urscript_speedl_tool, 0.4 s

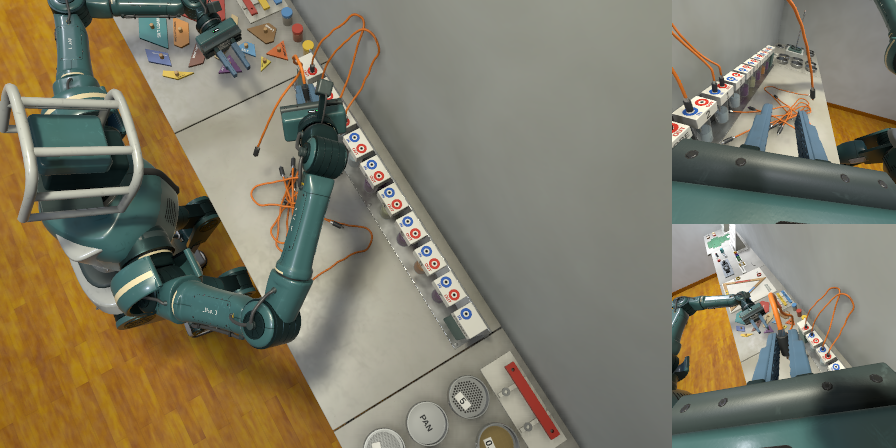R -24 871 524, -17 48 86, 98 0 19, 13. L -205 1173 773, 58 18 -79, -81 1 -59, 30. Base. Camera 1429, 4 96 29, 100 -4 0

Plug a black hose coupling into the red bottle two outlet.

speedl(in_tool([0.000, 0.000, 0.000, 0.00, 0.00, 0.00]), a=5) # right
rq_move(254) # right
speedl(in_tool([0.000, 0.000, 0.000, 0.00, 0.00, 0.00]), a=5) # left
rq_move(186) # left
set_base([0.000, 0.000, 0.000])
